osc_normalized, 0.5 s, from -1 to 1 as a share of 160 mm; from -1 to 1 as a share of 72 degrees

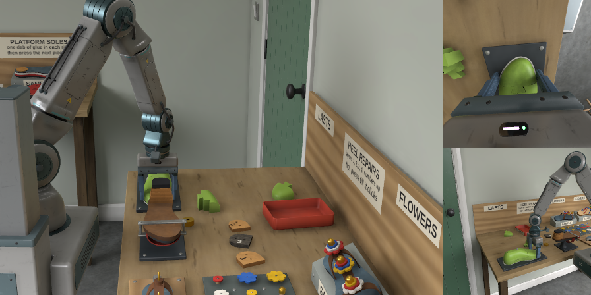R 359 -261 26, 0 1 -100, -11 99 1, 79. Base. Camera -1253 -422 709, 95 -1 -32, 0 -100 2

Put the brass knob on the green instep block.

[0.000, 0.000, 0.068, -0.002, 0.000, -0.001, -0.71, 0.000, 0.000, 0.000]
